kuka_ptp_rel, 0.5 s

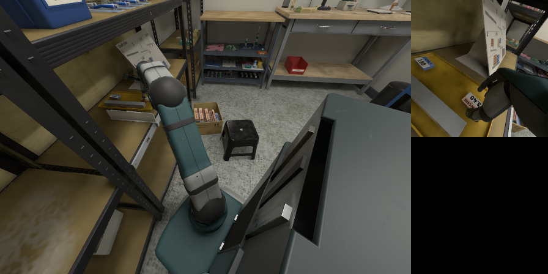R joints 25 32 74 32 33, 712 -269 678, 28 23 -93, 64 -77 0, 31, tips 15 15 124, 15 78 125, 6 43 74. Torso joints 179. Base. Head -54 49. Camera -14 110 1129, 39 -53 -75, -81 -59 0

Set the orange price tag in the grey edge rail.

PTP_REL {A1 0.05, A2 0.90, A3 2.31, A4 -3.21, A5 -0.04}
GRIP(30.5)
